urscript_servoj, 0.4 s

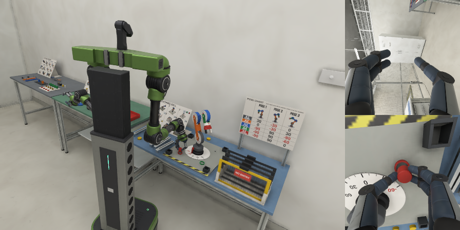R joints 11 -12 102 -36 -93 -85, 366 -330 837, 3 7 -100, 27 96 7, 19, tips 0 -16 144, 12 20 146, -12 20 146. L joints 77 -17 140 0 -77 0, 180 660 1176, 22 97 -7, -2 -7 -100, 49, tips 0 34 146, 12 -33 146, -12 -32 146. Torso joints 734. Base. Camera -1109 -722 1842, 86 29 -41, 34 -94 6
servoj([0.1863, -0.2063, 1.7819, -0.6247, -1.6185, -1.4906]) # right
rq_move(217) # right
set_thumb([0.000, -0.016, 0.144]) # right
set_index([0.012, 0.020, 0.146]) # right
set_middle([-0.012, 0.020, 0.146]) # right
servoj([1.3483, -0.2995, 2.4498, -0.0006, -1.3499, -0.0007]) # left
rq_move(155) # left
set_thumb([0.000, 0.034, 0.146]) # left
set_index([0.012, -0.033, 0.146]) # left
set_middle([-0.012, -0.032, 0.146]) # left
set_torso([0.734])
set_base([0.000, 0.000, 0.0000])

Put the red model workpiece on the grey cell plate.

servoj([0.1885, -0.2101, 1.7792, -0.6279, -1.6132, -1.4841]) # right
rq_move(246) # right
set_thumb([0.000, 0.013, 0.128]) # right
set_index([0.012, -0.007, 0.135]) # right
set_middle([-0.012, -0.009, 0.133]) # right
set_thumb([0.000, 0.034, 0.145]) # left
set_middle([-0.012, -0.033, 0.146]) # left
set_base([0.000, 0.000, -0.0002])
